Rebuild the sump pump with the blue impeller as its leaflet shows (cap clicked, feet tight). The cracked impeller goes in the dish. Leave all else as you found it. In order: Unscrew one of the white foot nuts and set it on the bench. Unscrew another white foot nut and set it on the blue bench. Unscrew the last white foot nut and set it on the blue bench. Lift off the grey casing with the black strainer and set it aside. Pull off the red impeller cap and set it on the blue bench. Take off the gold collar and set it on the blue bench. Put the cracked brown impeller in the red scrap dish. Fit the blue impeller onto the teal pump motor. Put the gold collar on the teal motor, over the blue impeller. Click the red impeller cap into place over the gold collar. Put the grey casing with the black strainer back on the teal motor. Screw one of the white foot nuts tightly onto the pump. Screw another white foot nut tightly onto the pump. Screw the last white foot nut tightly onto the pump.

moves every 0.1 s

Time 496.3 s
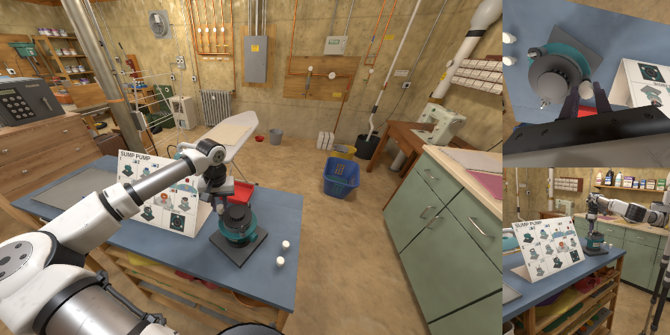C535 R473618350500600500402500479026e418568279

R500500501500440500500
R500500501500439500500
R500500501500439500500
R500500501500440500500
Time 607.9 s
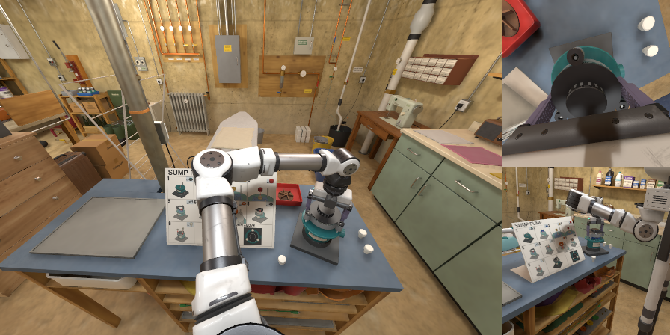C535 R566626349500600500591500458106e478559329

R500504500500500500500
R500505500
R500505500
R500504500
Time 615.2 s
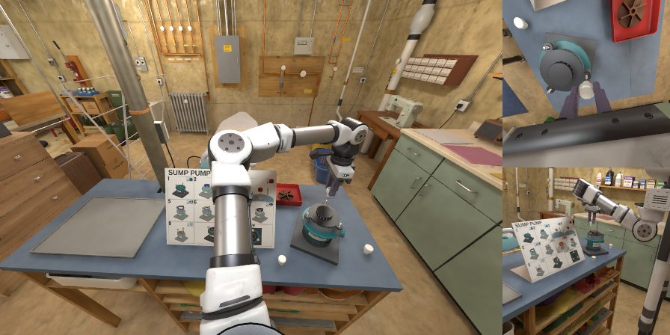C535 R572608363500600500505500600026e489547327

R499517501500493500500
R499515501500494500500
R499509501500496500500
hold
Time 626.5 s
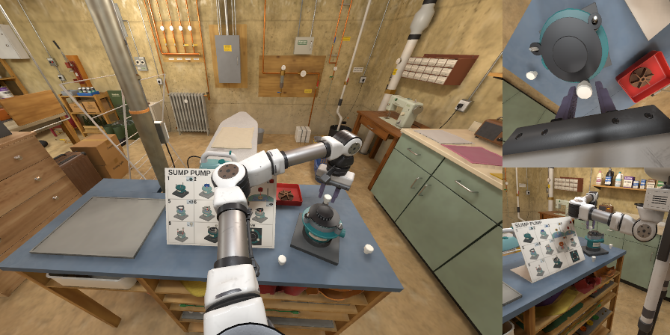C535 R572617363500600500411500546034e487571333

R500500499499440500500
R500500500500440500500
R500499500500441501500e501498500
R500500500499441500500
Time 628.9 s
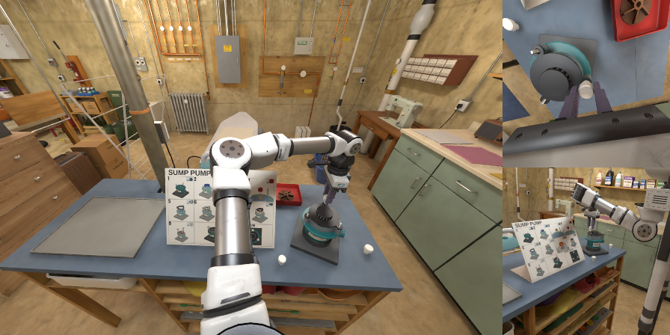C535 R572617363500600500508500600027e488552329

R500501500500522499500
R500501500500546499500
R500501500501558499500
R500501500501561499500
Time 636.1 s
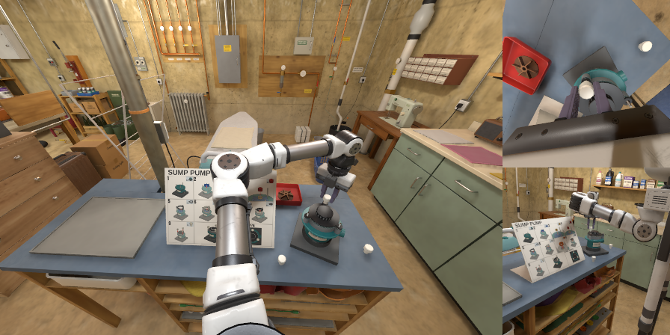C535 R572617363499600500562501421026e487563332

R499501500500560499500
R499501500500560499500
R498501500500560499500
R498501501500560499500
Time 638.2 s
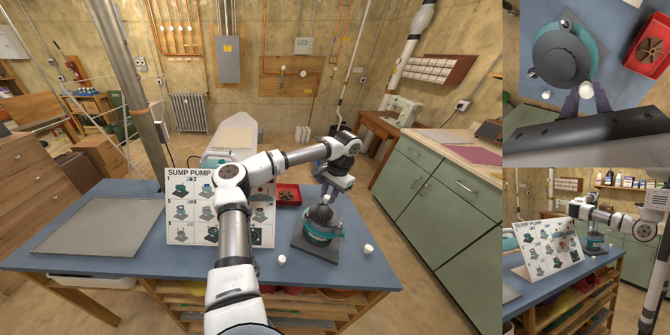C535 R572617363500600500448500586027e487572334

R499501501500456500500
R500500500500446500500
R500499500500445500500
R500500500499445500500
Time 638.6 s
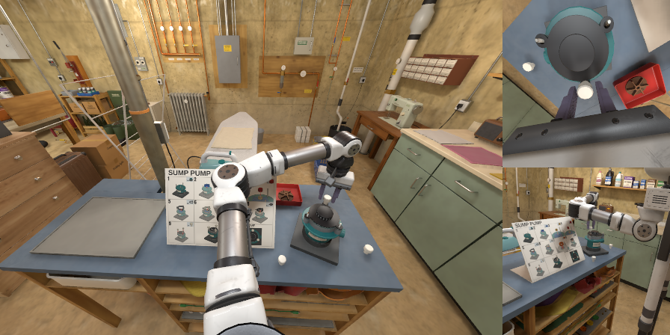C535 R572618363500600500405500531034e487572333

R500500500499444500500
R501500500499444500500
R500499500500445500500
R500500500500445501500
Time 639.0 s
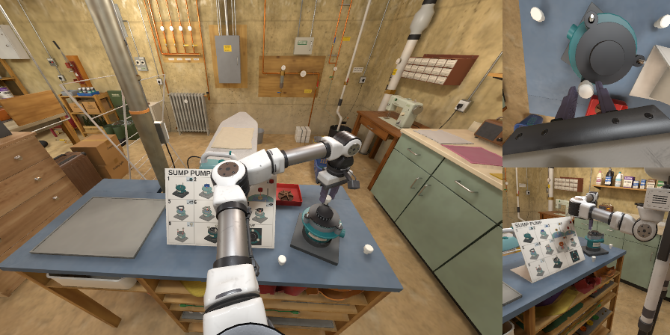C535 R572618363500600500412500452034e487569333

R500500500499445501500e499498499
R501500500499444500500
R500500500500444500500
R500499500500445500500
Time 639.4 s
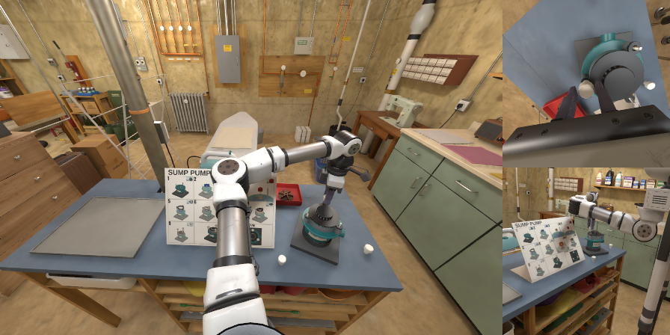C535 R572618363500600500475500403034e487567333

R500500500500445500500
R500500500500445500500
R500500500499445500500
R500500500499444500500e499496499
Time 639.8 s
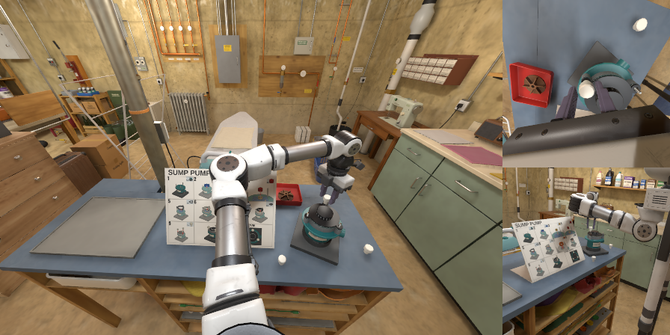C535 R572618363500600500552500415034e487564332

R500500500500444501500
R500500500500445501500
R500499500500445500500
R500500500500445500500
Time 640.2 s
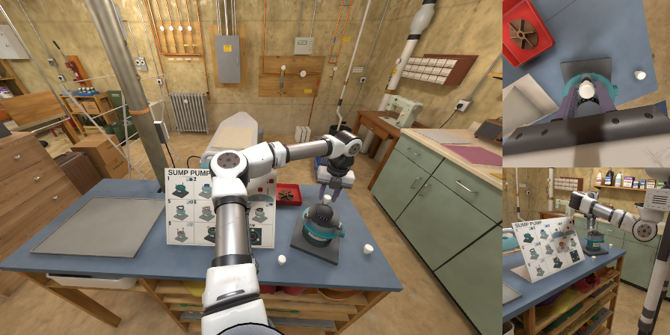C535 R572618363500600500598500479034e487561332

R500500500499444500500
R501500500499444500500
R500500500500445500500e501495499
R500500500500445500500
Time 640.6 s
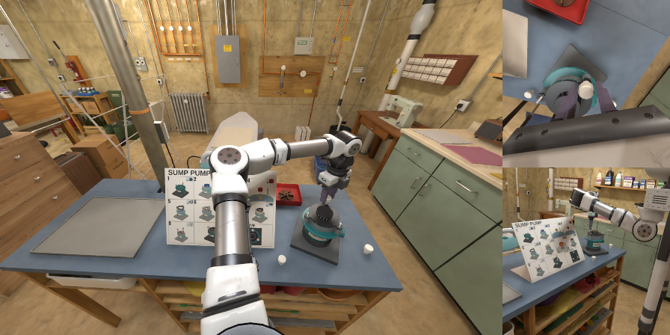C535 R572618363500600500582500557034e487558331

R500500500499445500484
R500499500499445501500
R501500500499448501500
R500500500500467500500
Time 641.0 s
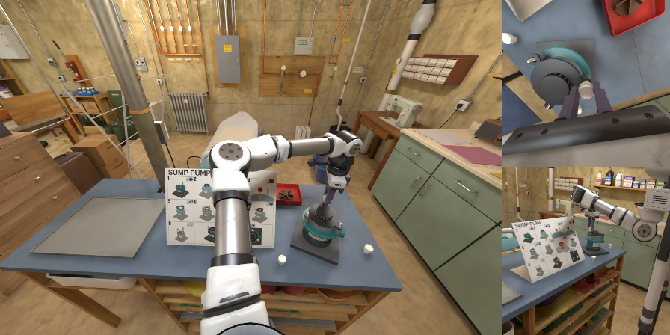C535 R572618363500600500517500599027e488554330

R501500500500491500500
R501500500500521500500
R500500500501543500500
R500501500501554499490
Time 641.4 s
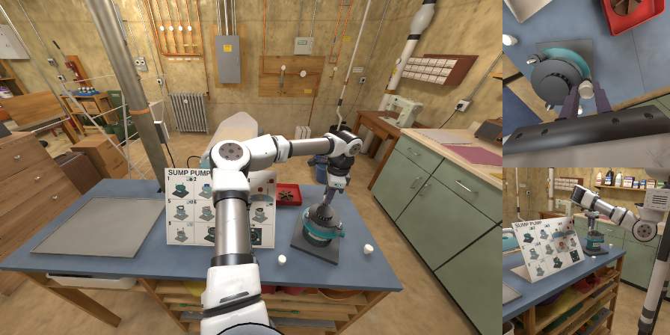C535 R572618363500600500537500593026e488555330

R500501500500556499500
R500501500501555499500
R500501500501555499500
R500501500500555499500
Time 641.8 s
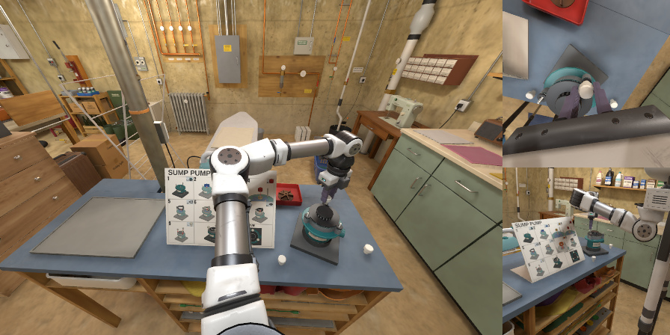C535 R572618363499600500593501538026e487559331

R500501500500556499500
R500501500500556499500
R499501500500555499500
R499501500500555499500
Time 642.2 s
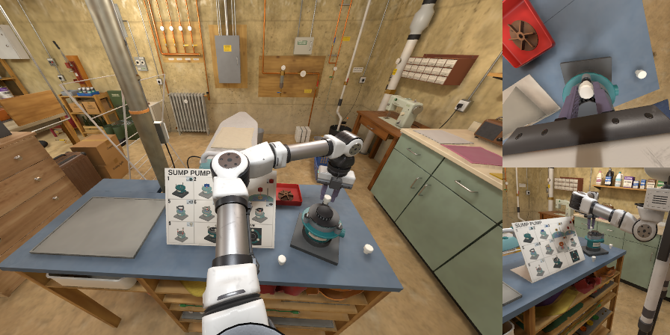C535 R572618363499600500591501458026e487562332

R499501500500555498500
R499501500500555498500
R499501500500555499500
R499501500500556500500
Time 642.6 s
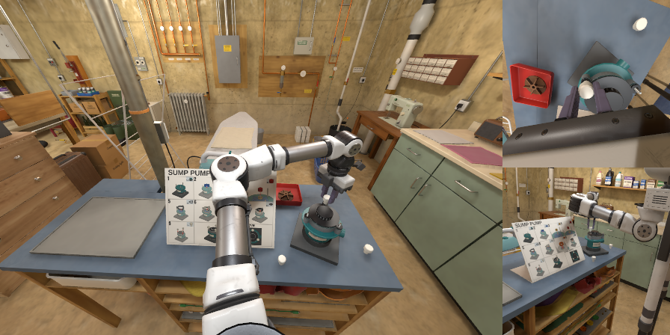C535 R572618363500600500533500406026e487565332

R498502500500554500500
R498502501500546500500
R498502501500538500500
R498502501500534500500
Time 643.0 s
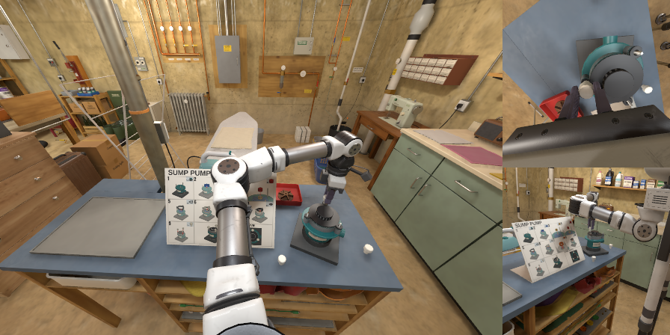C535 R572618363500600500465500406026e487567333

R498502501500533500500
R498502501500533499500
R498502501500533499500
R498502501500534500500
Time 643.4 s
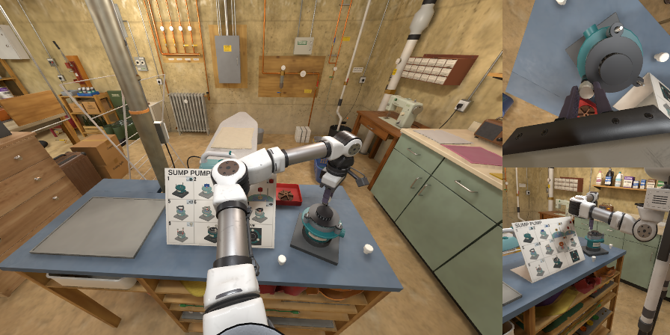C535 R572618363500600500426500433026e487569333

R498502501501534500500
R498502501501533500500
R498502501501533500500
R498502501500534500500
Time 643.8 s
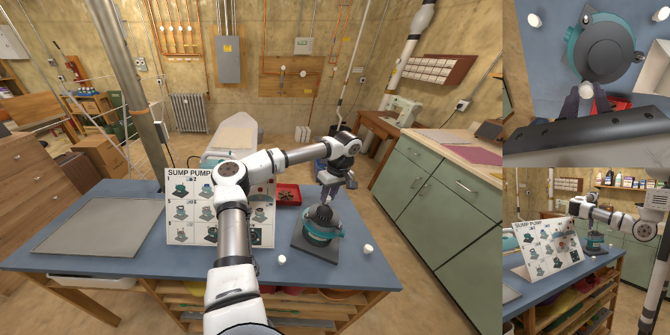C535 R572618363500600500403500475027e487570333

R499502501500535500500
R499502500500535500500
R499502499500535500500
R498502499500535500500
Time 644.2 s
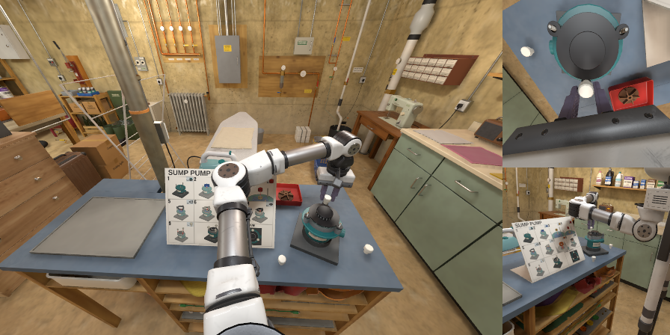C535 R572618363500600500403500523027e487571333

R498502500500535500500
R498502500501535500500
R498502500501535500500
R498502500500535500500
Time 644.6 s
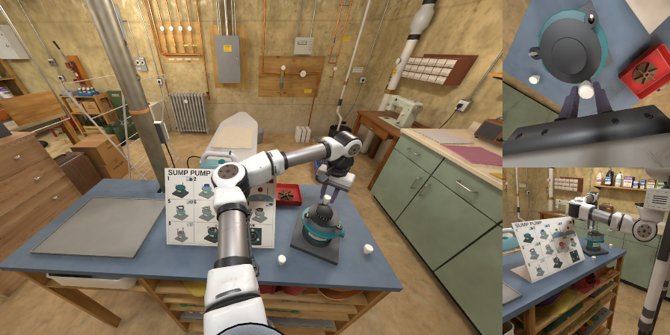C535 R572618363500600500426500567027e487572334

R499502501500532500500
R499501501500521500500
hold
hold
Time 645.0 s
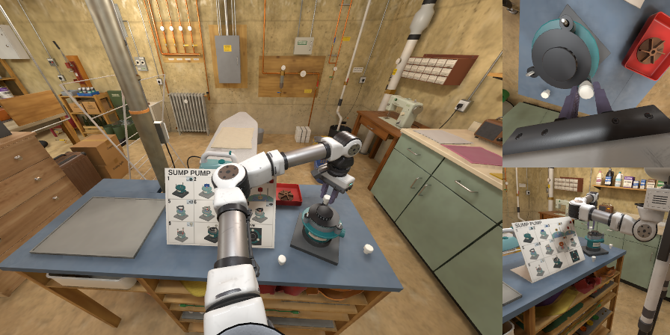C535 R572618363500600500448500586026e487572334

hold
R499500501500501500514
hold
hold
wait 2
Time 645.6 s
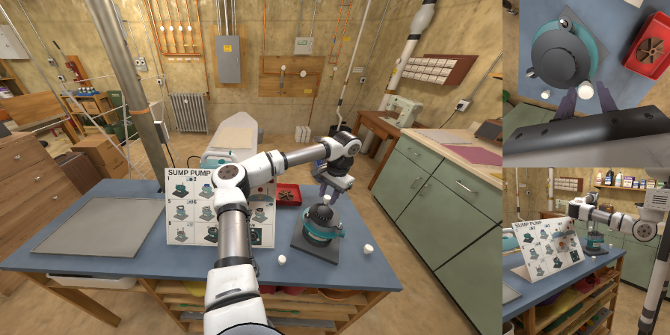C535 R572618363500600500449500586040e487572334

hold
hold
hold
R500488500
R501477499500498500500
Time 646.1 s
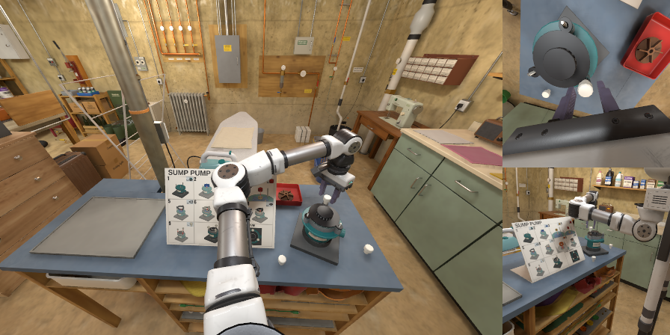C535 R572615363500600500449500586040e487571333

R507476493500484501500e509490500
R514484487500467501500e512491500
R520495484500455500500e513492500
R522503483499450500500e516497501
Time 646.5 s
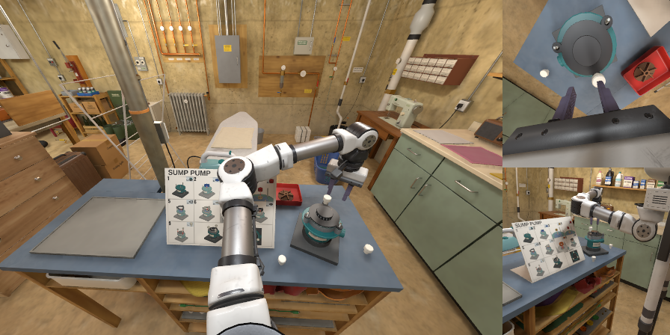C535 R578610358500600501414500551040e492567333

R522508482499448500500
R523510481499448500500
R523508481500448500500
R523509481500447501500
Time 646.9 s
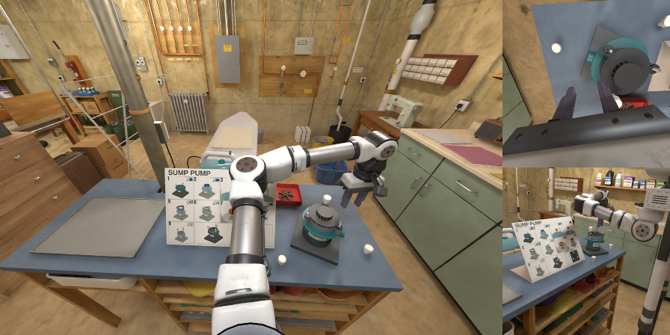C535 R588613350500600500403500477040e499566334

R522512482499447500500
R522515482499447500500
R523520482500448500500
R523525481500448500500
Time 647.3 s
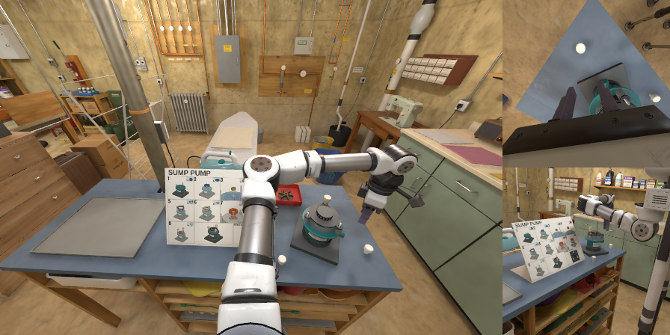C535 R597621342500600500446500416040e507566333

R523530481500447500500
R522533482500448500500
R521535483500451500500e519514499
R518534485500457500500e518517499
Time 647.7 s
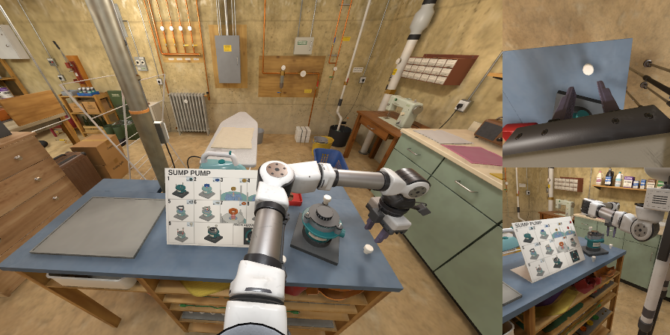C535 R606635335500600500517500401040e515570333

R512531490500472500500
R506526496500487500500
R502515499500495499500
R500505500
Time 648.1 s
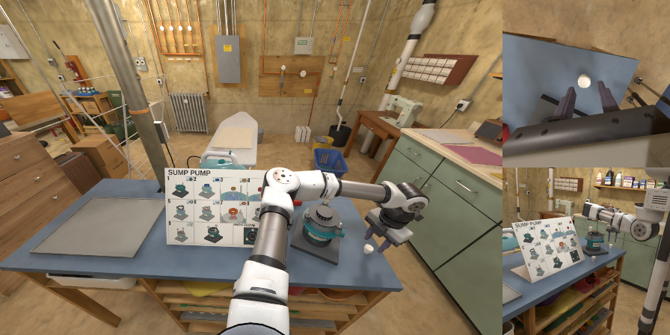C535 R609644333500600500536500407040e519575333

R499500500500500500500
hold
hold
hold
R500509502
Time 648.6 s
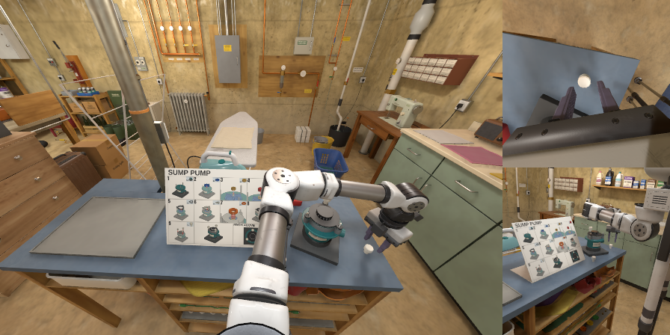C535 R609644333500600500535500406040e519575333

R501518503
R501522502
R500520501500500500478
R500513501
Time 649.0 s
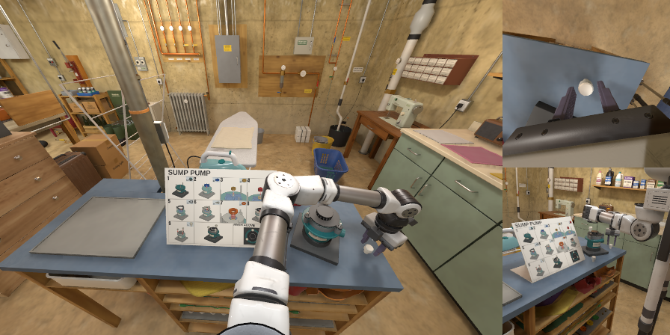C535 R609652334500600500535500406040e520579333

R500505500
hold
hold
hold
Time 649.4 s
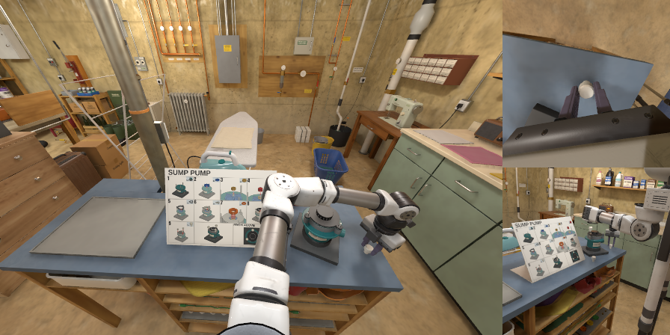C535 R609653334500600500535500406027e520580333

hold
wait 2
R500487500
R498473500500497500500
R491459501500482500500
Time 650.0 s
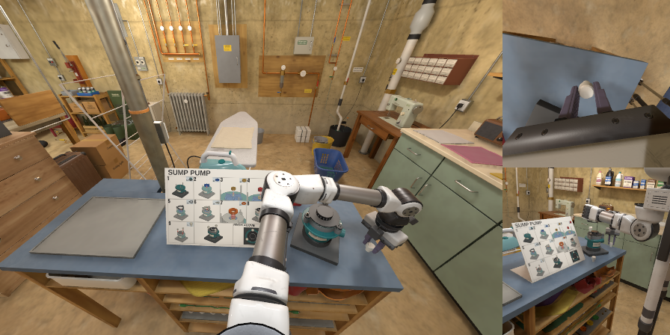C535 R609647334500600500537500407026e519577333

R482452502500466500500
R477449503500455500500
R475450502499451500500
R474453502499448500500
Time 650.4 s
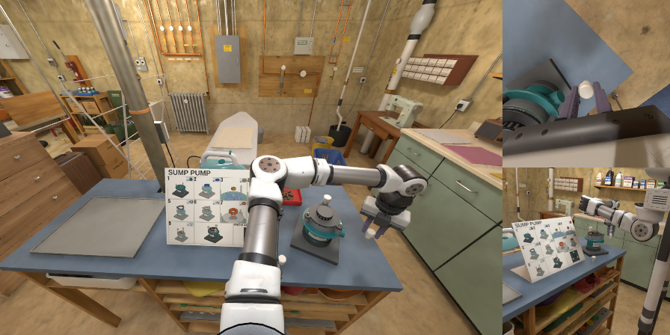C535 R600627335501600500583499444026e509564333

R472456503499447501500
R472463503499446501500
R473470502499446501500
R473477503499446501500e475490496
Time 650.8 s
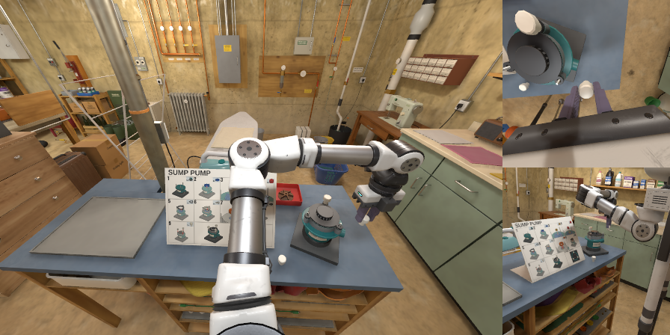C535 R588611336501600500598499519026e498551330

R472481503499446501500e474495497
R473485503499446501500e474493495
R475488503500449501500e477497496
R482499502500463500500e483503498
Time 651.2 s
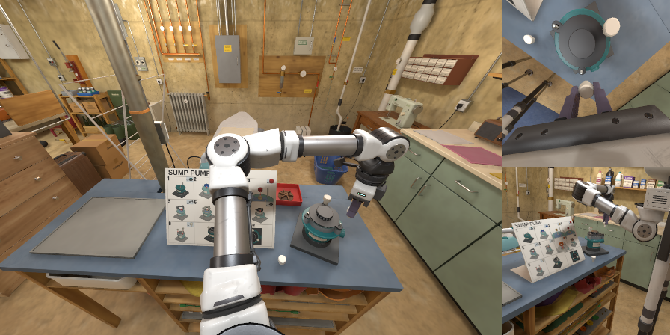C535 R577604337500600500556500583026e487550328

R489510502500478500500e490505500
R495510501500490501500e496502500
hold
R500500499500500500500
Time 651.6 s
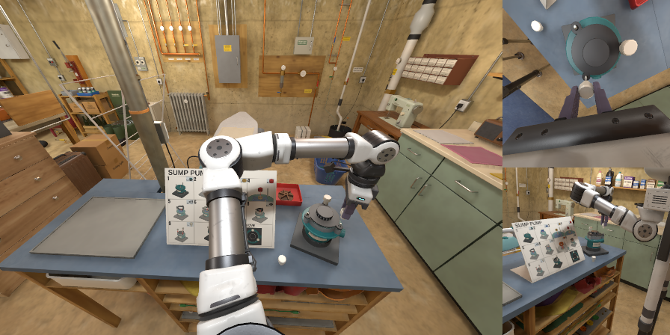C535 R574607337500600500538500592026e484551328

hold
hold
hold
hold
R501506500500497500500
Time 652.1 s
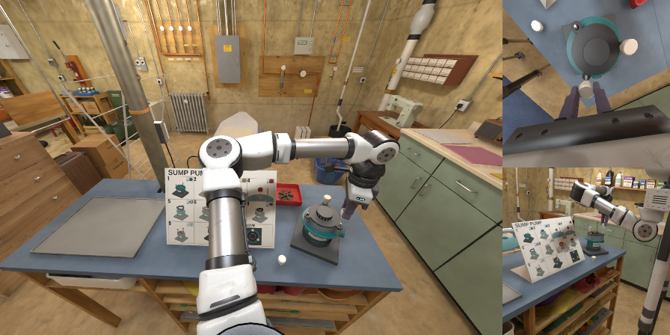C535 R574607337500600500539500592026e484551328

R501513500500494500500
R500516500500493500500
R500514500500494500500
R500509499500496500500
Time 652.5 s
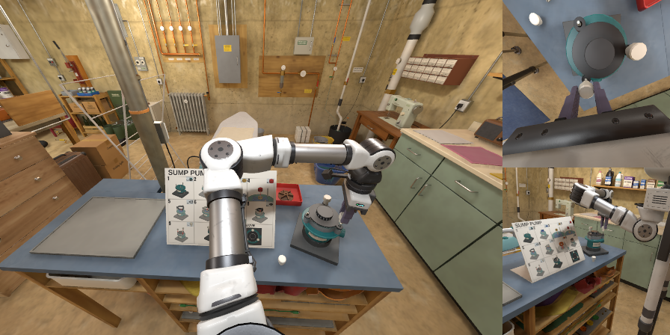C535 R574612337500600500530500595026e484552328

hold
hold
hold
R500501501
R500503501
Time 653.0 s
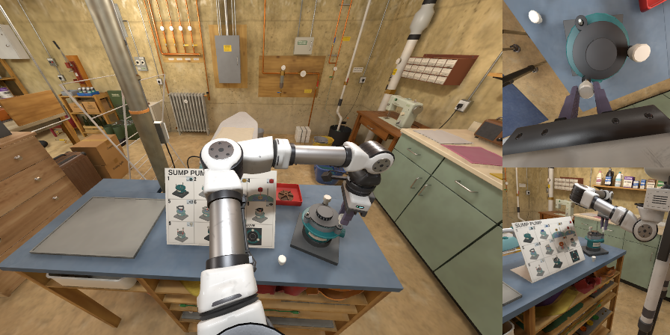C535 R574614337500600500529500596026e484552329

R500506500
R500506500
R500506500
R500506500
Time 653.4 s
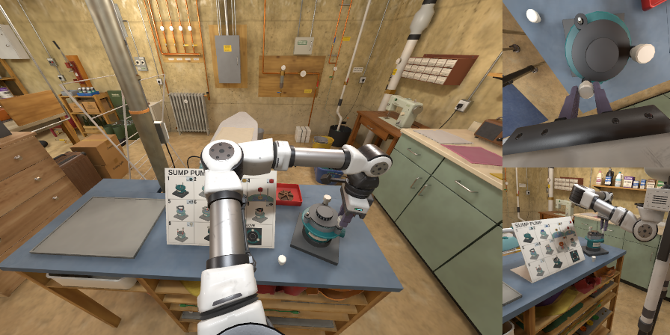C535 R574616337500600500529500596026e484553329

R500505500
hold
hold
R500501501500524500500
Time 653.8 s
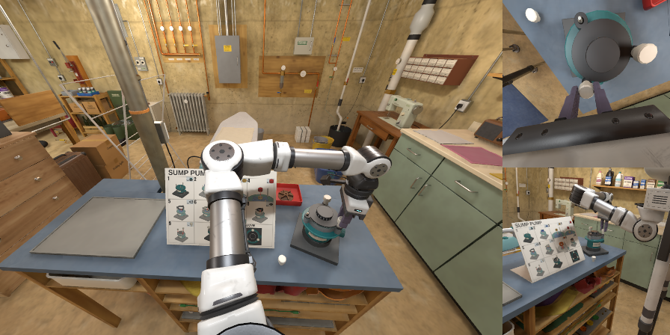C535 R574617337500600500532500595026e484554329

R500500501500548500500
R500500501500559499500
R500500501500560499500
R500500501500560500500e499516504
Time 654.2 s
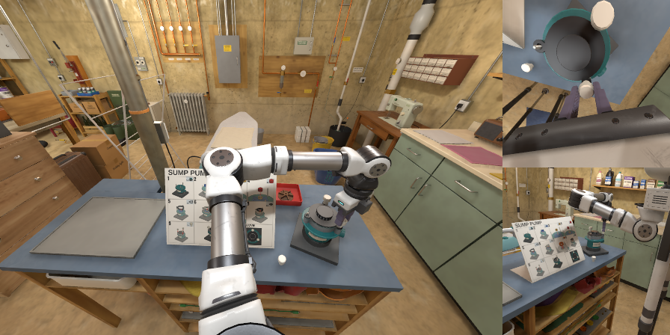C535 R574617337500600500592500538026e484559331

R500501501500559500500
R500501501500559499500
R500501501501560499500
R499501501501560499500
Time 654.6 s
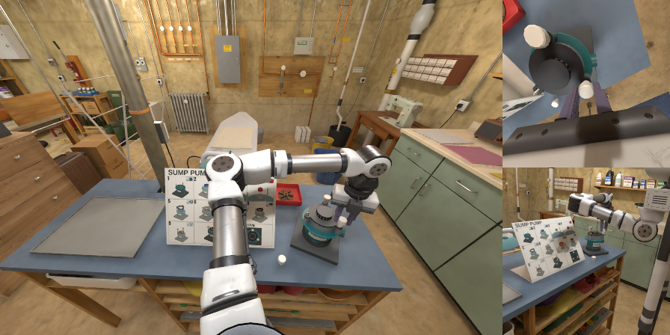C535 R574617337500600500589500454026e485564332

R499501501500560499500
R499501501500560499500
R499501501500559499500
R499501501500559500500e501512502
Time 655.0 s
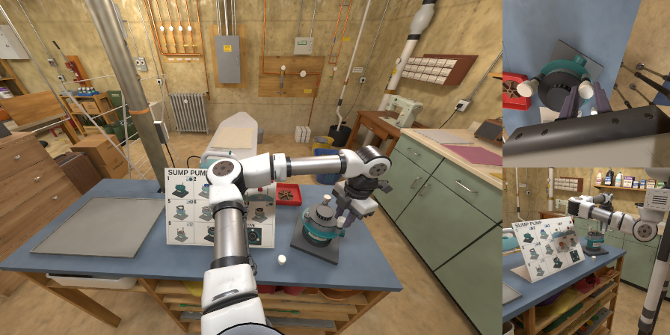C535 R574617337500600500522500402026e485568333

R499501501500560500500
R499501501500560500500
R499501501500560500500
R499501501500560499500e498495499
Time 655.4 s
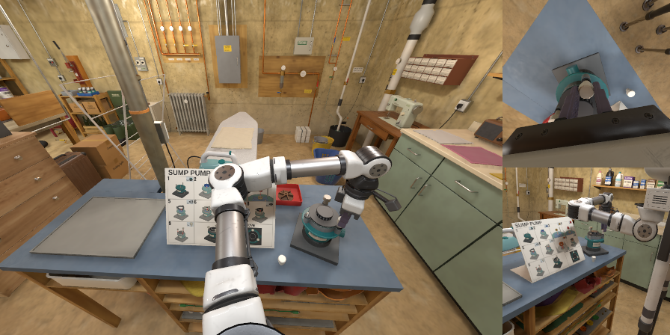C535 R575617337500600500438500421026e485572333

R499501502500559499500
R499501502501559500500
R499502502501560500500
R499502502501560499500
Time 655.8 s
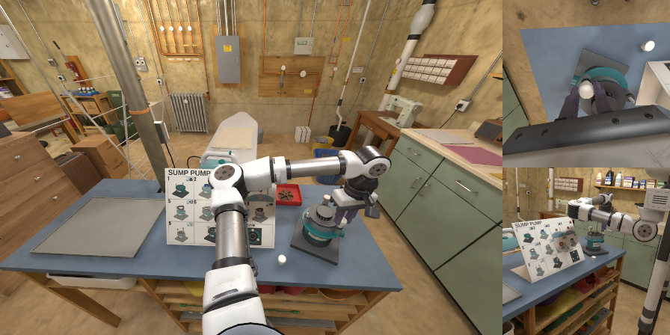C535 R575617337500600500400500497026e485572333

R499502502501560499500e498495499
R499502502501559499500e496489498
R499502502501559499500
R499502502501560499500
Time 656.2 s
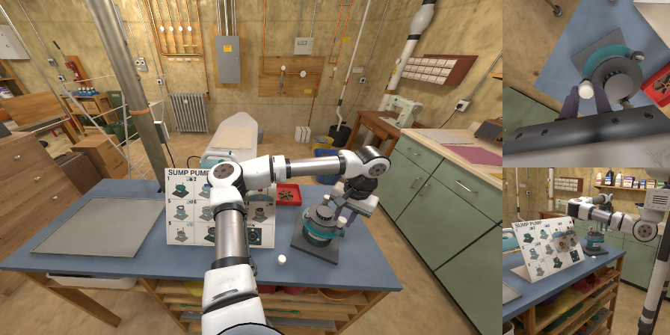C535 R574617337500600500433500574026e485571333

R499502502501556500500
R500502501500535500500
R500502501500513500500
hold
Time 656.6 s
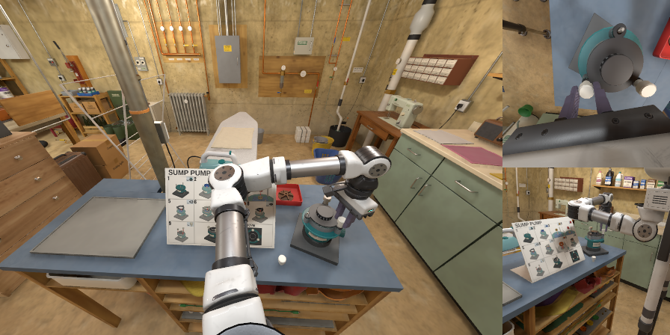C535 R575617337500600500470500595026e485573333

hold
R499501502500500500510
R499501501500496500508
R499500501500475500500
R500500501500453500500
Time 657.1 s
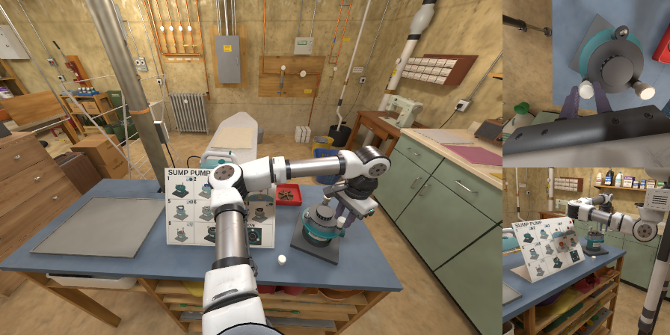C535 R574617337500600500458500591026e485572333

R500500501500442500500
R500500501500440500500
R500500502500440500500
R500500501500440500500e499493499
